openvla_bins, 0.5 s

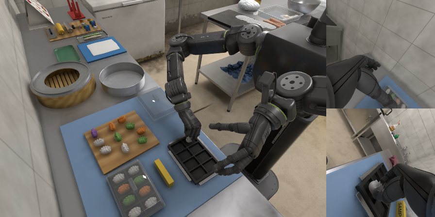R 108 113 758, -10 88 47, 70 40 -59, 6, tips 12 26 104, 13 53 105, 5 37 57, -8 35 51, -18 34 46. L 115 82 416, -87 25 42, 5 -81 59, 81, tips 13 10 103, 18 -89 104, 3 -90 105, -11 -90 102, -24 -88 86. Camera 671, 0 -70 -72

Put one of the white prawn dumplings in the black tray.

128 130 130 128 128 128 9 128 127 128 128 128 128 128 128 128 128 128 128 128 128 128 128 128 128 128 128 128 255 128 128 128 128 128 128 128 128 128 128 128 128 128 128 128
